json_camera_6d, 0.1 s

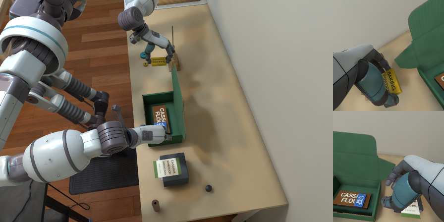R -47 90 973, 3 12 99, 100 2 -4, 32, tips 21 31 154, 30 84 155, 6 84 154. L -36 -254 1199, 0 59 81, -99 11 -9, 70, tips 21 -9 153, 30 -99 155, 6 -100 154. Base. Camera 1079, -3 -55 -84
{"right": {"position": [-0.047, 0.090, 0.973], "rotation": [0.021, -0.993, 0.115, 0.999, 0.017, -0.037], "gripper": 0.032, "thumb": [0.021, 0.031, 0.154], "index": [0.030, 0.084, 0.155], "middle": [0.006, 0.084, 0.154]}, "left": {"position": [-0.036, -0.254, 1.199], "rotation": [0.139, 0.798, -0.586, -0.990, 0.110, -0.086], "gripper": 0.070, "thumb": [0.021, -0.009, 0.153], "index": [0.030, -0.099, 0.155], "middle": [0.006, -0.100, 0.154]}, "base": [0.000, 0.000, 0.000]}

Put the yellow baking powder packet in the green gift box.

{"right": {"position": [-0.047, 0.090, 0.973], "rotation": [0.021, -0.993, 0.116, 0.999, 0.017, -0.037], "gripper": 0.032, "thumb": [0.021, 0.032, 0.154], "index": [0.030, 0.084, 0.155], "middle": [0.006, 0.084, 0.155]}, "left": {"position": [-0.067, -0.207, 1.180], "rotation": [0.140, 0.808, -0.572, -0.990, 0.113, -0.083], "gripper": 0.055, "thumb": [0.022, -0.021, 0.153], "index": [0.030, -0.092, 0.154], "middle": [0.006, -0.097, 0.154]}, "base": [0.000, 0.000, 0.000]}
